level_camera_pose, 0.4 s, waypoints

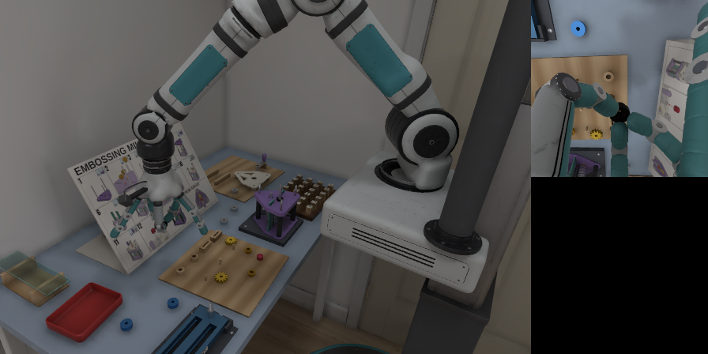R -214 523 732, 0 100 0, -14 0 99, 15, tips 0 -16 132, 102 -33 138, 9 12 133, -9 12 133, -94 -31 143. Base. Camera 686, 2 46 89, 100 -5 0
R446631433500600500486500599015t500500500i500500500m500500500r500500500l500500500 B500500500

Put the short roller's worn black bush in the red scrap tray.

R418641406500600500472500596000t500504497m497497497r502497497
